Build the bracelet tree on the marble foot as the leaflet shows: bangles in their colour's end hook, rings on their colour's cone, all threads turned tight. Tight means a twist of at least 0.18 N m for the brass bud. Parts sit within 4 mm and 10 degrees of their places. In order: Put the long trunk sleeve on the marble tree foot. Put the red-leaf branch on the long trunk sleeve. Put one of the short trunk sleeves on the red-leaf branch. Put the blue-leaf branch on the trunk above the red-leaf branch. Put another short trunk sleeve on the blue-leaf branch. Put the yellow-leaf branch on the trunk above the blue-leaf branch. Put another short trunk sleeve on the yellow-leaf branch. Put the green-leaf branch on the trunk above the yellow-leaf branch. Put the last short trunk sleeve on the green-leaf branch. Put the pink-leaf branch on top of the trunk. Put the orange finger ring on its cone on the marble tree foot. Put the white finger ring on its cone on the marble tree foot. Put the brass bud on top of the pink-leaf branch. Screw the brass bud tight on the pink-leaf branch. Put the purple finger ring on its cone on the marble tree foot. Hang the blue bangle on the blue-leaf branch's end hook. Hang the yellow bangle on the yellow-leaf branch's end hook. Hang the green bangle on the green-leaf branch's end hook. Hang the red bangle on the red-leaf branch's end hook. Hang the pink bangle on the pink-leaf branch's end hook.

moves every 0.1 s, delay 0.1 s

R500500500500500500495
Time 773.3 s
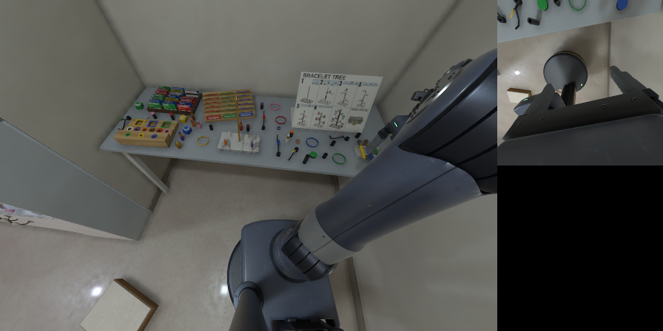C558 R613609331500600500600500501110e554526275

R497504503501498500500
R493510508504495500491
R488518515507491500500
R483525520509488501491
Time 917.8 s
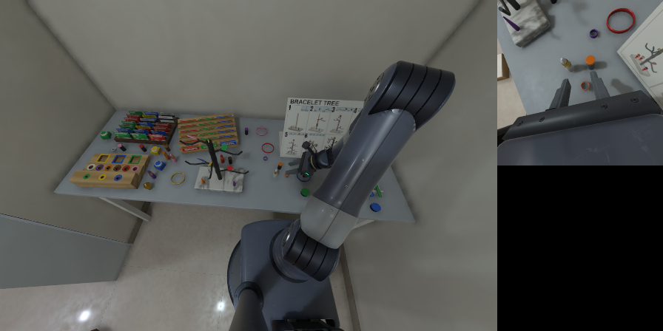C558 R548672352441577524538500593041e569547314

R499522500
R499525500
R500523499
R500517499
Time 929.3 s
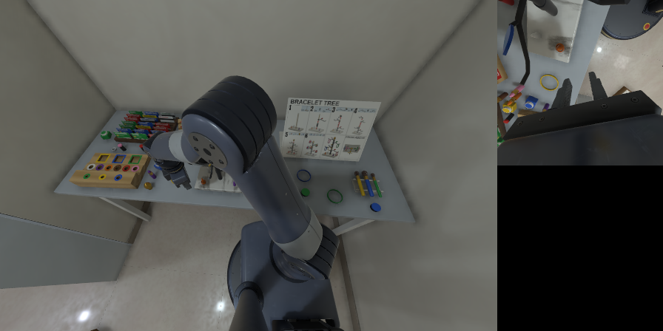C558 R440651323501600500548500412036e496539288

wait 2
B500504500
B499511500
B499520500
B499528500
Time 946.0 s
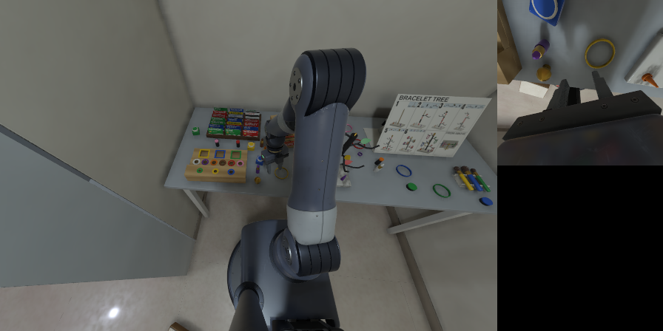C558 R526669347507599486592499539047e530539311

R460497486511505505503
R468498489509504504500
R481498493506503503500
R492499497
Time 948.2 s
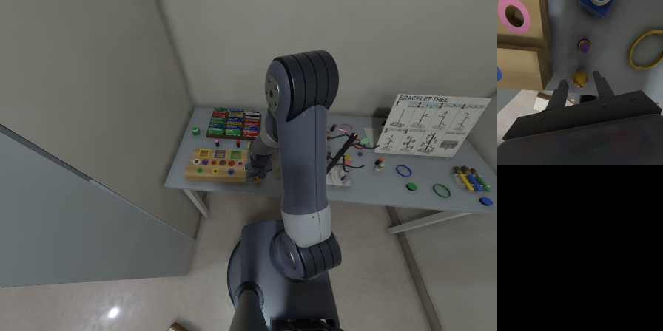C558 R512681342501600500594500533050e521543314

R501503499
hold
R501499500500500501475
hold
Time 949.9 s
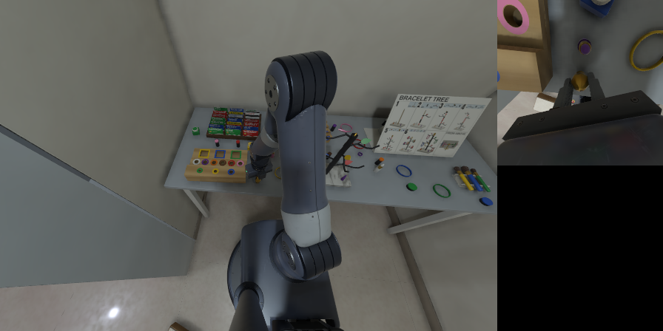C558 R512678342500600500594500533031e522542313

R512458492500495500500
R522460486500491500500
R531466480499487499500
R536468480499485499500
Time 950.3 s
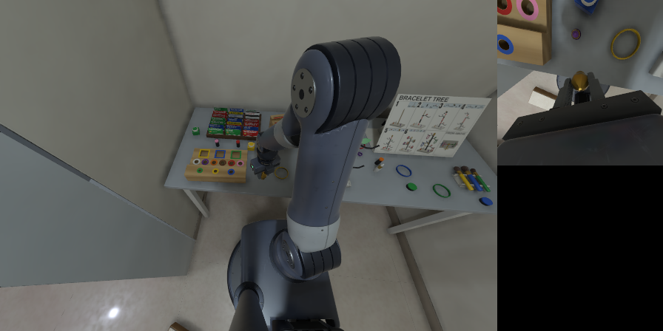C558 R521660336500600500589500546031e532529292

R537468481500484500500
R538469485500484500500
R540467489500484499500
R540467493499484499500
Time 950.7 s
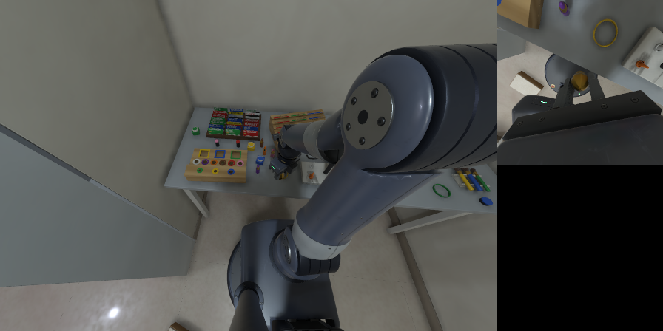C558 R537646330499600501575500566031e539524272

R540467497499484499500
R541467501500484499500
R540468503500484499500
R541467505500484499500
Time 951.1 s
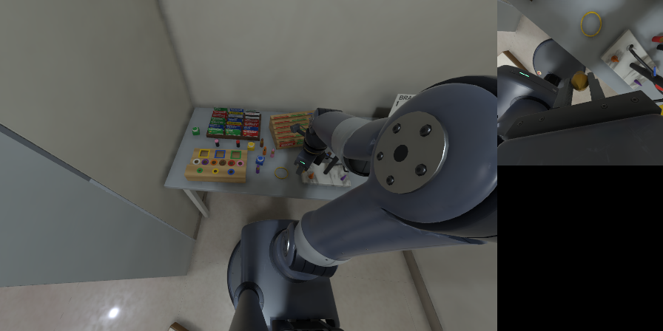C558 R552633329499600500560500580031e539524263

R541467506500485499500
R541467505500485499500
R541467505499484499500
R541467506499484499500
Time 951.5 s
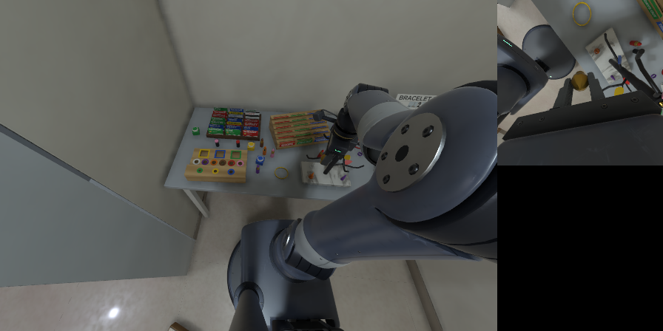C558 R572616331500600500536500593031e539524262

R540468508500484500500
R538469511500483500500
R535473517500483499500
R526480527500483499500
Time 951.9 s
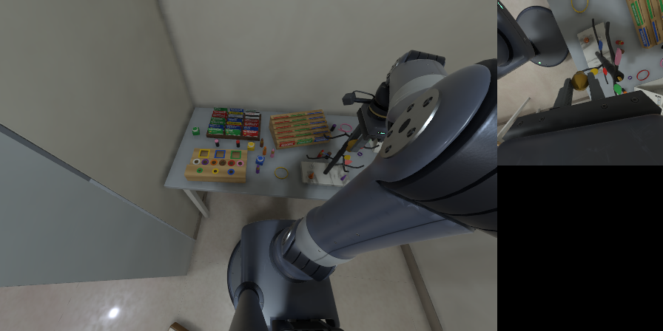C558 R589603336500600500511500599031e543524268

R517488534500485500500
R509495532500488500500
R503499525500492500500
R500500514501496500500
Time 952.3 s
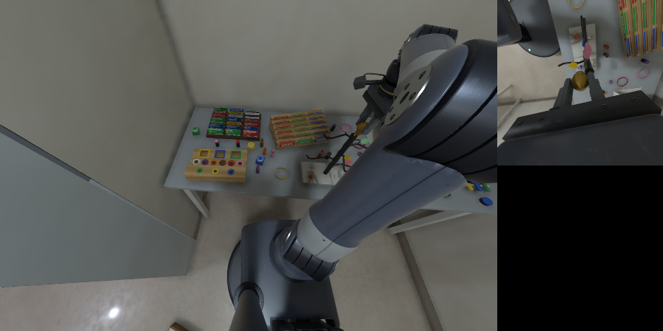C558 R594600350500600500492500600031e550526279

R500500505501498500500
hold
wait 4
R500499500
hold
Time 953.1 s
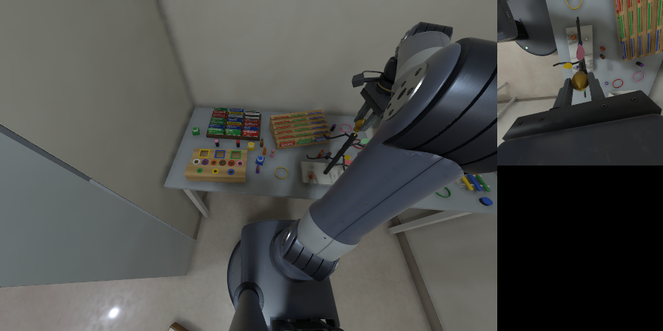C558 R594600351500600500491500600031e550526280

hold
hold
hold
hold
R499500499
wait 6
R506502502500498500500
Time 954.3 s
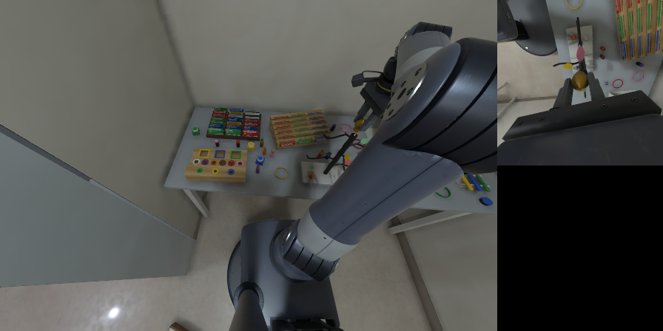C558 R594600351500600500491500600031e550526280

R511505504500496500500
R508508503500497500500
R503509501
R501508499
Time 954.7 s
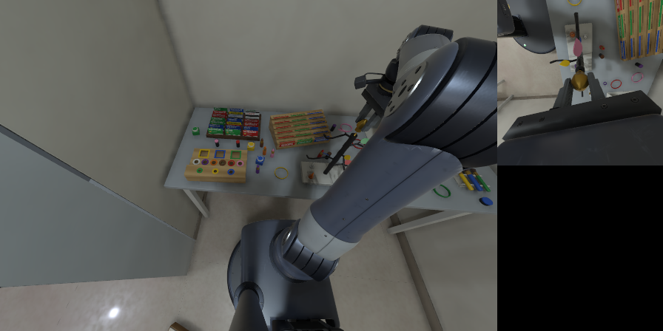C558 R596602352500600500487500599031e552527282

R500506499
R500506499
R500505500
R500503500
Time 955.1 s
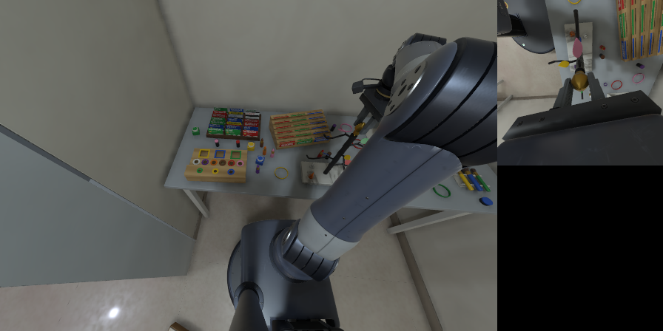C558 R597606352500600500487500599031e553527283

hold
hold
hold
R500501499
R500503499500503500500
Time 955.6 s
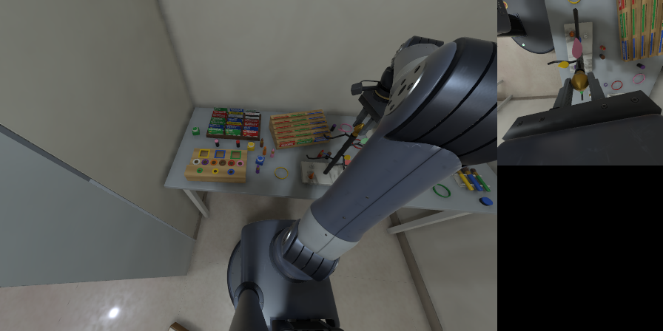C558 R597606352500600500487500599031e553527283

R500503500500522500500
R500502500500543500500
R500502500500552500500
R500502500500555500500
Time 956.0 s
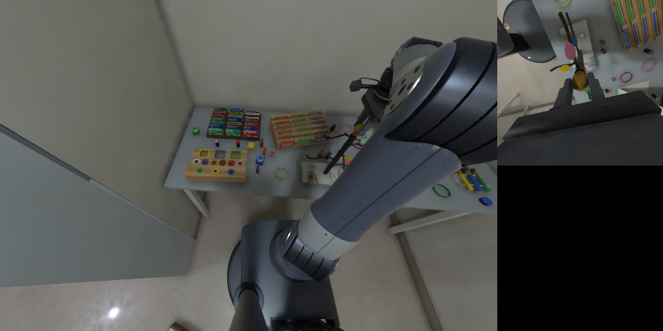C558 R597607352500600500519500598031e553527283

R500502500500555500500
R500502500500555500500
R500502500500555500500
R500502500500554500500
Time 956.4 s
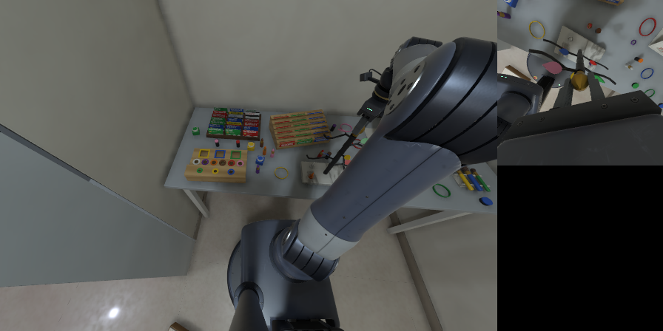C558 R597607352500600500585500553031e553528283

R500502500501555500500
R501502500501555500500
R501502500500555500500
R501502500500554500500
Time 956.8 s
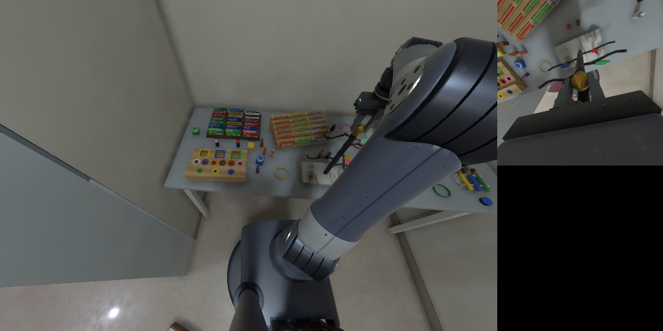C558 R597607352500600500596500474031e553528283

R500502500500554500500
R501502500500555500500
R501502500501555500500
R501502500501555500500
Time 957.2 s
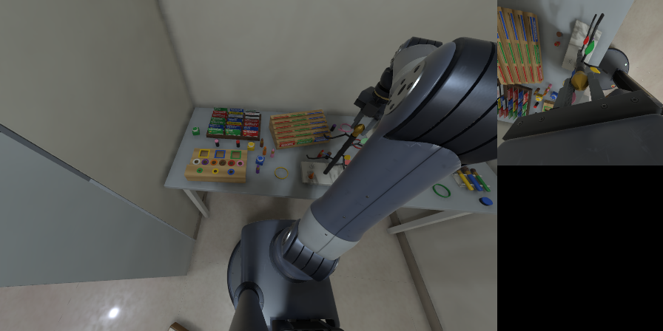C558 R597607352500600500547500412031e553528283

R501502500500554500500
R500502500500555500500
R500502500501554500500
R500502500501554500500
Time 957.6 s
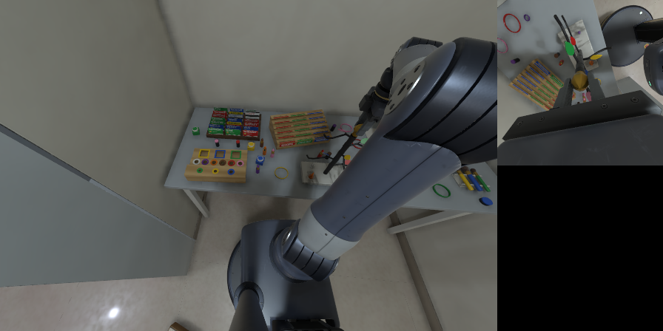C558 R597607352500600500467500406031e553528283

R500502500500555500500
R500502500500554500500
R500502500501554499500
R500502500500550499500
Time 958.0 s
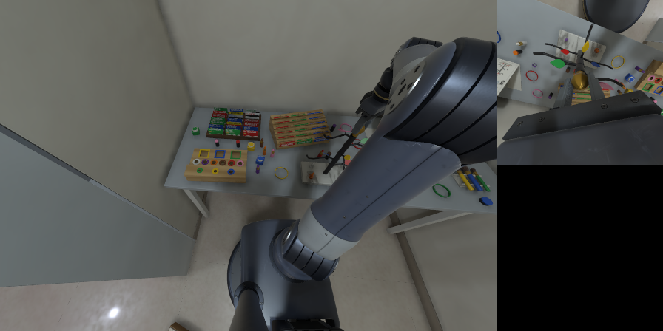C558 R597607352500600500405500469031e553528283

R500502500500532500500
hold
R500502500500502500500
hold
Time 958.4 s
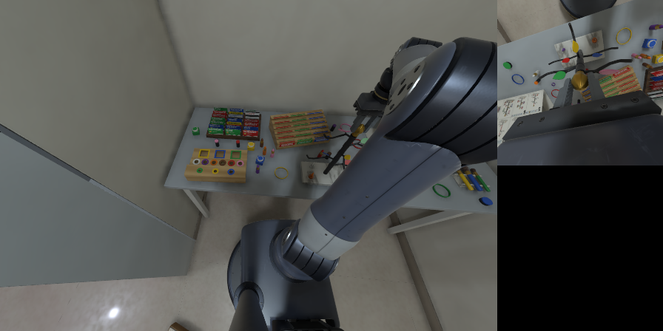C558 R597607352500600500400500507031e553528283

R500502500500500500510
hold
hold
hold
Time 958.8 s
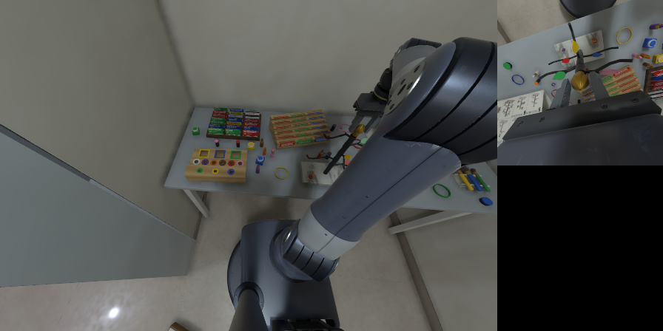C558 R597608352500600500400500507041e553528283

R500500499500497500500
R500500499500478500500
R501499499500459500500
R500499499500451500500
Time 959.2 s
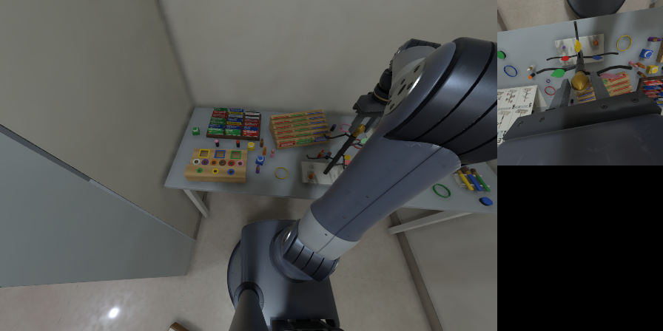C558 R597608352500600500403500474041e553528283

R500500500500449500500
R500500500500449500500
R500499500500449500500
R500499500500448500500
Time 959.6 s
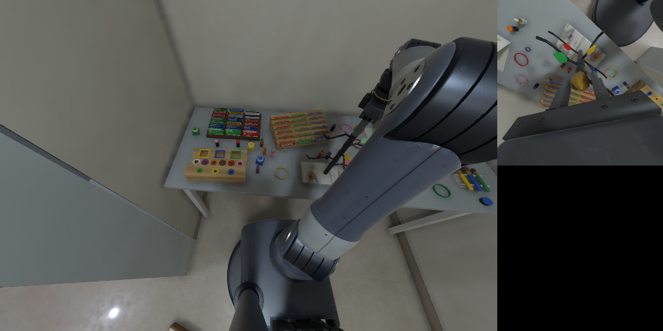C558 R597608352500600500441500419041e553528283

R500499500500449500500
R500500499500449500500
R500500499500448500500
R500500500499448500500
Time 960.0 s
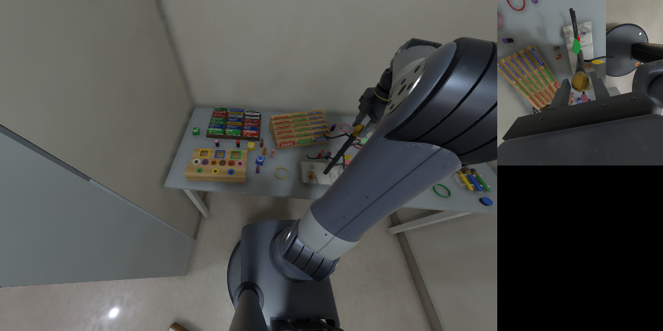C558 R597607352500600500524500403041e553527283

R500499500499448500500
R500499500500448500500
R500499499500448500500
R500500499500449500500
